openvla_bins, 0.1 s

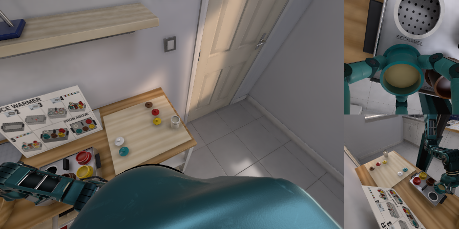R -574 331 568, -1 57 82, 98 -18 13, 49, tips 0 -32 152, 29 17 152, -28 16 152. Base. Camera 1606, 0 -58 -82

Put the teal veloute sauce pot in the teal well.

128 130 130 128 128 128 58 128 128 128 128 128 128 128 128 128 128 128 128
